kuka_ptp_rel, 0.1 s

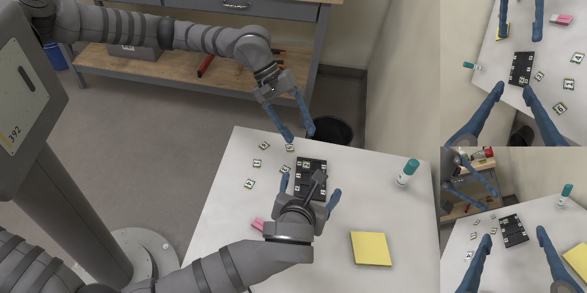R joints 54 19 -42 66 -113 71 -71, 714 -16 931, 29 79 -54, 94 -34 1, 105. L joints 55 35 -50 91 -144 79 -81, 696 140 950, 52 -40 -76, -81 5 -58, 45. Camera 582 -449 1592, -10 63 -77, 99 10 -5

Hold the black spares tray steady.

R: PTP_REL {A1 0.07, A2 0.08, A3 -0.03, A4 0.07, A5 0.03, A6 0.06, A7 0.06}
